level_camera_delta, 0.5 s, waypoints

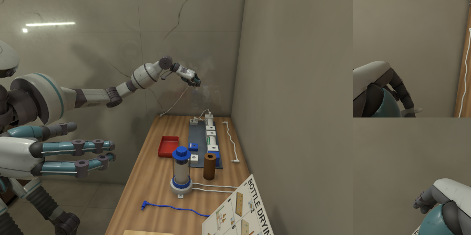R -184 214 348, 63 21 75, 76 -1 -65, 119, tips 21 -14 152, 30 130 154, 6 130 155. L 127 408 1325, 54 75 39, -75 21 63, 0, tips 23 -46 134, 27 -72 136, 9 -56 78. Base. Camera 724, 0 44 90, 100 1 0

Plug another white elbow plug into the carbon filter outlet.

R500500500 L559592427515553473501t505478488i504520488m500500500 B500500500
